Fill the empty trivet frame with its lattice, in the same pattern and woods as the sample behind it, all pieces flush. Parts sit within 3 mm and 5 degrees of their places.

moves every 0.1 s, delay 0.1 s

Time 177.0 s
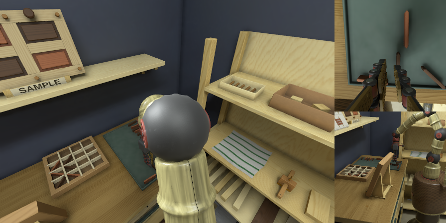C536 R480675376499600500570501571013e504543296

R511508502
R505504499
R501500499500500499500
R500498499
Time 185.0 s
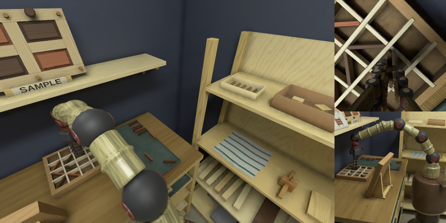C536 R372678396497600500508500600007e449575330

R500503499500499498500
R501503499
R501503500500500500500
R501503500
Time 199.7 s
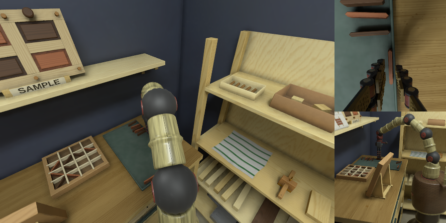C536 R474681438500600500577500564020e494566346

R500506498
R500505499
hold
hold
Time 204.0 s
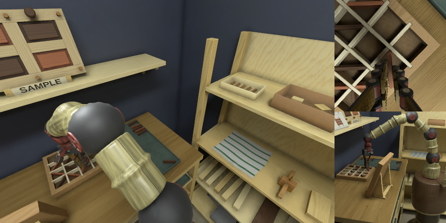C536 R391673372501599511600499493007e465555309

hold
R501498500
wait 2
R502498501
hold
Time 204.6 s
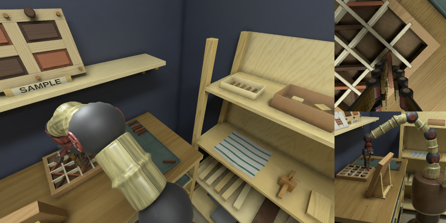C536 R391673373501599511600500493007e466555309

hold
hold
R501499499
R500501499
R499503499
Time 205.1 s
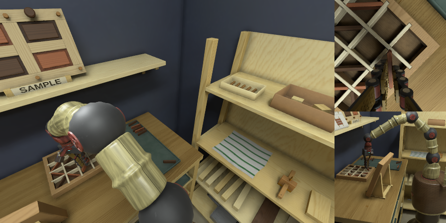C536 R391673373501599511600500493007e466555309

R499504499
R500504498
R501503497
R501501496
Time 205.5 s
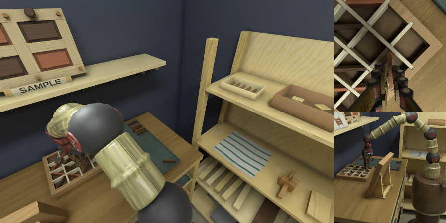C536 R391675372501599511600500493007e465556310

R501500498498501500500
R501501500495501501500
R501503501493500501500
R501504502494500501500
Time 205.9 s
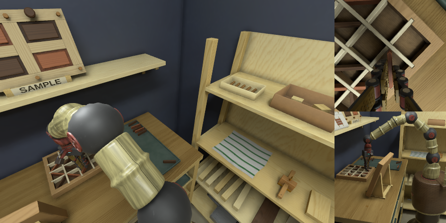C536 R391676372500600506600500492007e464557312

R501504501495500500500
R502503501
R502503501499500500500
R501503500
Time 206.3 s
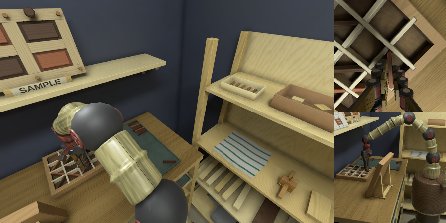C536 R391679372500600500600500493007e463559314

R501503499
R501503499
R501503500
hold
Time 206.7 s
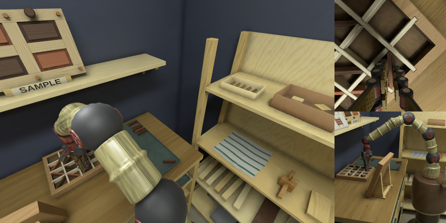C536 R391680373500600500600500493007e462560315

hold
R501498500500500500510
R501498500500500500506
hold
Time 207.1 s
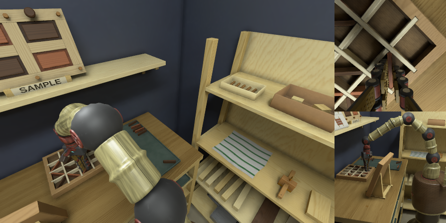C536 R391681373500600499600500493007e462560315

hold
hold
hold
R500498500
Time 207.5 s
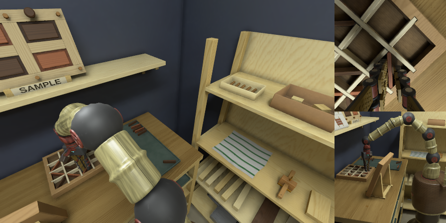C536 R391681373500600500600499493012e462560315

R500492500
R501485499
R506481499501501501500
R513484497501503500500
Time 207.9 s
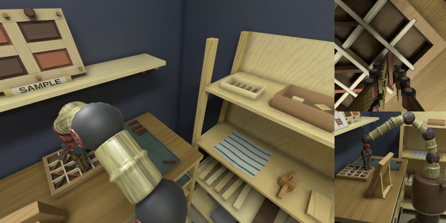C536 R392677372500600500600500492013e464558314

R527488495500507500500
R541492494500511500500
R554494493500515500500
R562496491500517500500
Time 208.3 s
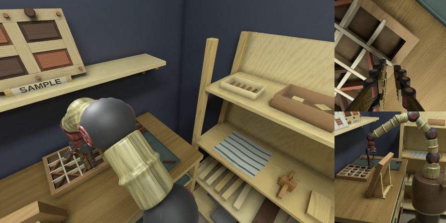C536 R405673371500600500598500480013e471553310

R564498490500518500500
R564499490500518499500
R564499490499518499500
R564499491499518499500
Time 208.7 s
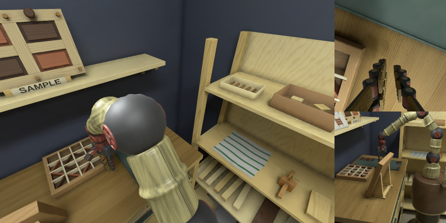C536 R435673366499600500588501452013e491545300

R565498491500518499500
R565499490500517498500
R562499490500517498500
R556500492500516498500
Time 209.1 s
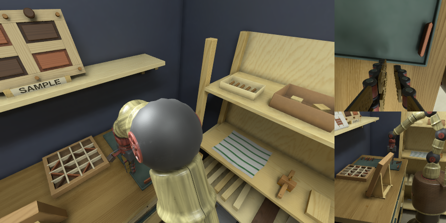C536 R459673363499600500574501433013e500542292

R547503493500513498500
R537506495500510499500
R524508497500506499500
R513509498500503498500
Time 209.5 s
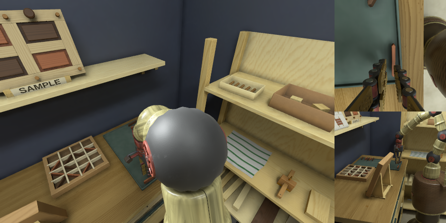C536 R477675361499600500561501421013e507541285

R506506499
hold
R501498499500500500500
hold
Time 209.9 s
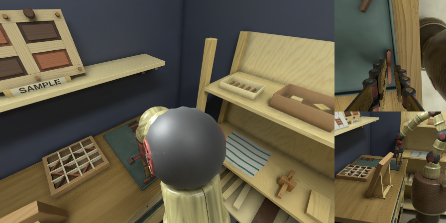C536 R479678360500600500560500420013e507542285

hold
R499503500500500500507
R498507500500501500500
R498508500
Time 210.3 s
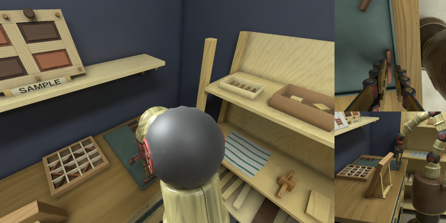C536 R478679360500600500560500420013e506542286

R500507500
R501507499
R501506498
hold
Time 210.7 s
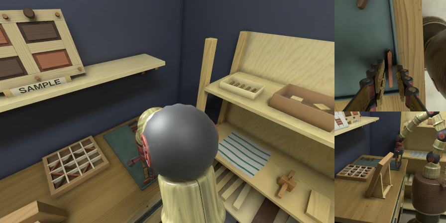C536 R478683360500600500559500419020e505543289

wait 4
R500499499
hold
hold
R501499499
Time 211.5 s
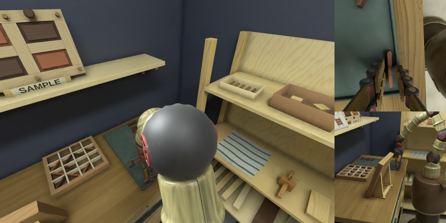C536 R478683360500600500559500419020e505543289

hold
R501499499500500500480
hold
hold
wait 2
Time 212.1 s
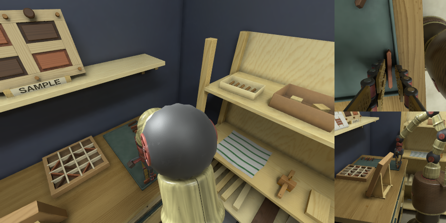C536 R478683360500600500559500419011e505543289

hold
hold
hold
R500497500
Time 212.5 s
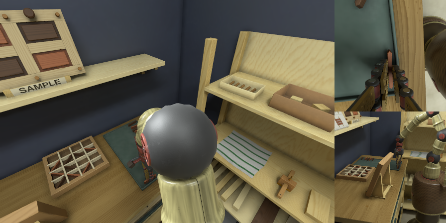C536 R478683360500600500559500419007e505543289

R500492500
R501485499
R501481499
R500480499
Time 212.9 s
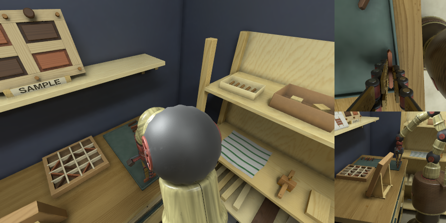C536 R478680360500600500559500419007e506542287

R495482502500498500500
R489486504501496499500
R476490510501493498500
R462493515501489499500
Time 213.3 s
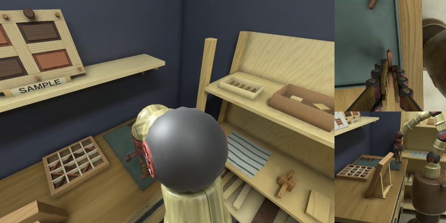C536 R474673362502600501562500422007e507541284

R449496520501486500500
R443498522501484500500
R441499523501482500500
R440499524502482500500
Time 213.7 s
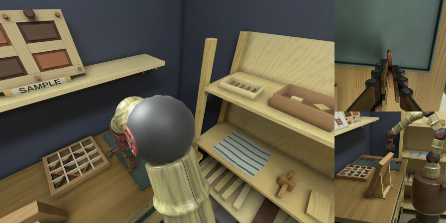C536 R449672372504600503580499440007e495544298

R440498524502482501500
R440498523502482501500
R440499523502482501500
R440499523502482501500
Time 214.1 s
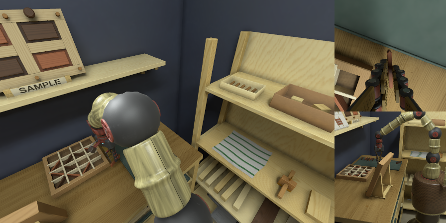C536 R423672382504600506593499463007e480550310

R443499523502483501500
R447499521502485501500
R455499518502487501500
R465500514502489501500
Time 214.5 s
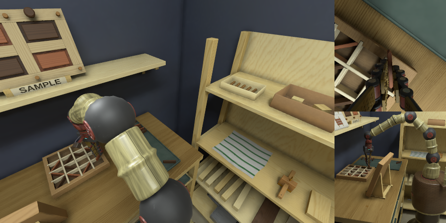C536 R402672390503600508598499482007e470556317

R476501510502492501500
R486501506502495501500
R494499503
R499499500501499501500
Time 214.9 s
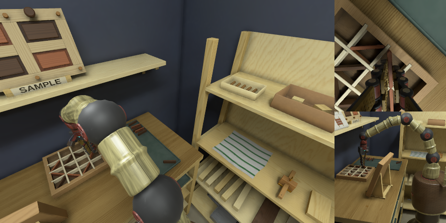C536 R393673394501599511600499492007e463561321

hold
hold
hold
R501501499
R501503499
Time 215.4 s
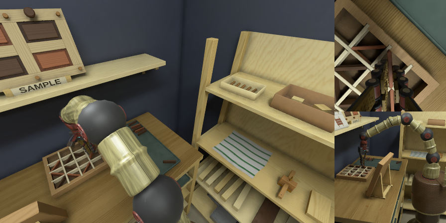C536 R393673394501599511600500493007e462561321

R502504498501500500500
R501503497
R501502496
R501501496
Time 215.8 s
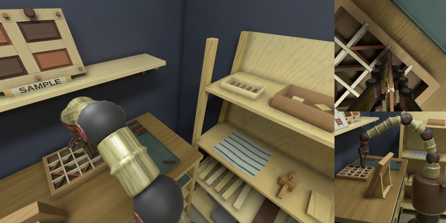C536 R393675393501599512600500493007e462562320

R501501498497500500500
R500501499494500500500
R501503500493500501500
R501504500494500501500
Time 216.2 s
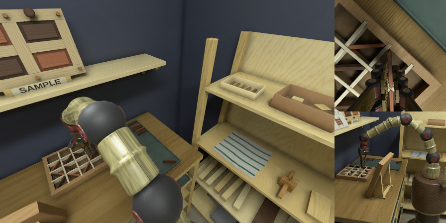C536 R393676393501600506600500493007e461563323

R501504500496500500500
R501504500497500500500
R501504500
R501503499
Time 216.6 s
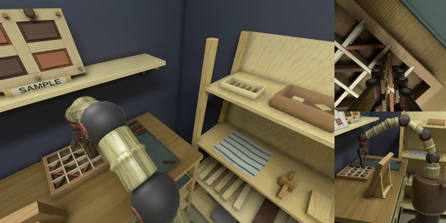C536 R393679394500600501600500493007e460565326

R501503499
R501503499
R501502499
hold
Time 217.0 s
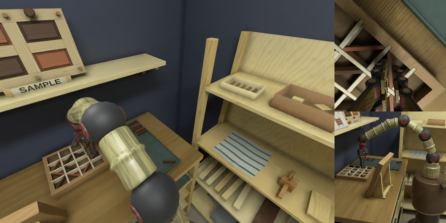C536 R393681394500600500600500493007e460566326

hold
R501500499500500500510
R501500499500500500506
hold
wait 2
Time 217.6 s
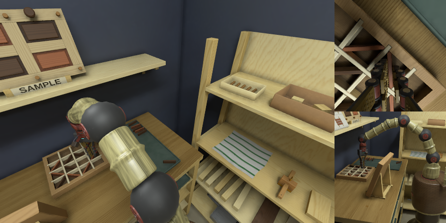C536 R393681394500600500600500493009e460566327

hold
R500496499
R500489499
R501483499501499500500
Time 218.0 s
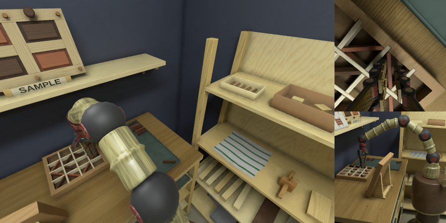C536 R393681394500600500600500493013e460566326

R506481498501497500500
R515485497500494500500
R532489497499487500500
R547492497499480500500
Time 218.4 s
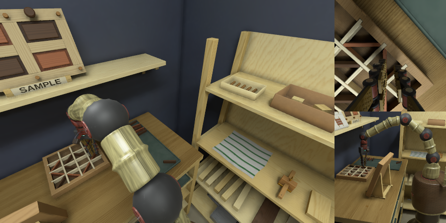C536 R397674394500600501600500500013e463563324

R560495495500475500500
R566496495500472500500
R568498494500471499500
R568498494500471499500
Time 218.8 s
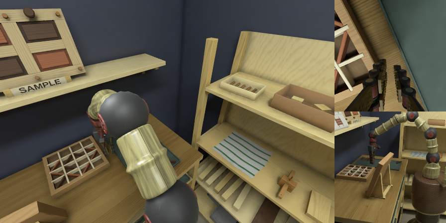C536 R426673392499600501590501543013e480552317

R568499494499471499500
R568498495499471499500
R568499495500470499500
R568498494500470499500
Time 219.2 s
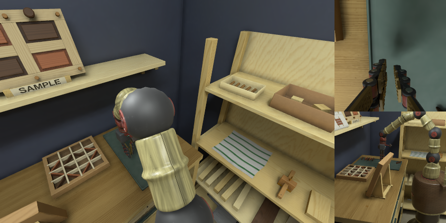C536 R452673390499600500568501573013e491548312

R569498494500471499500
R568498495500471499500
R565499495500472498500
R561499495500474498500
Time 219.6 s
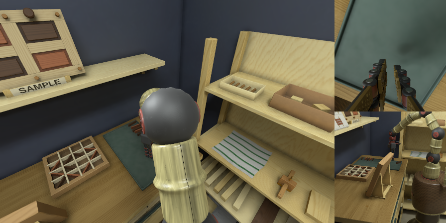C536 R481673388498600500531501595013e502545305

R551503496500478499500
R540506497500482499500
R526509498500489498500
R514509499500494498500
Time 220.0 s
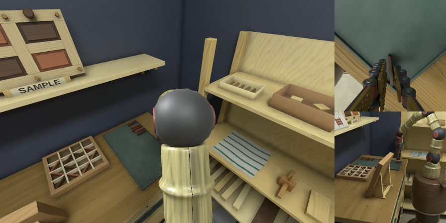C536 R501676386499600500500500600013e508544303

R505505499
hold
R500498499501500500500
hold
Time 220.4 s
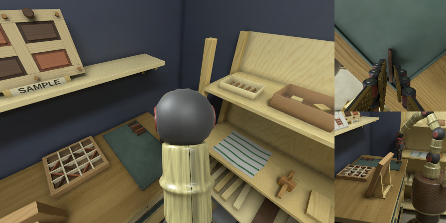C536 R503678386500600500497500600013e508545304

hold
R501503499500500500507
R502507498
R502508498
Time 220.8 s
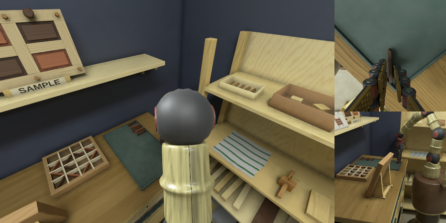C536 R503680386500600500497500600013e508545305

R501506499
R500506499
R500506498
hold
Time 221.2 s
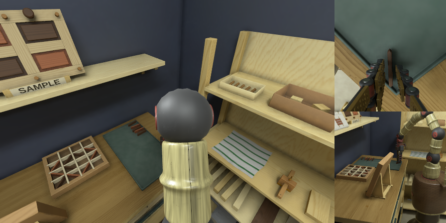C536 R503683386500600500497500600020e508546307

R501500499
hold
hold
R500498499500501500480
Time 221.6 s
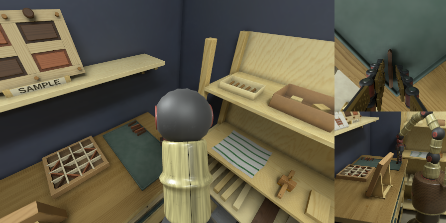C536 R503684386500600500497500600020e508546307

hold
hold
hold
hold
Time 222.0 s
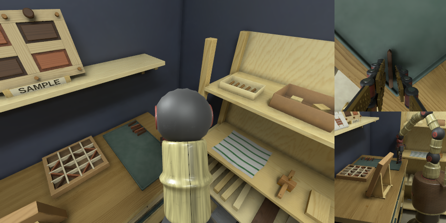C536 R503684386500600500498500600016e508546307

hold
hold
hold
R500497499
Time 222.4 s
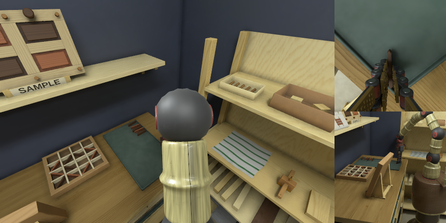C536 R503684386500600500498500600007e508546307

R500492499
R501485499
R501481498
R499480498
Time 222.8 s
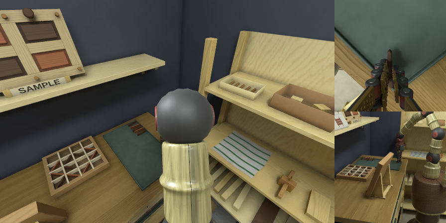C536 R503680386500600500498500600007e508546306

R494482499
R487485500500500501500
R472489500
R457491499500501501500
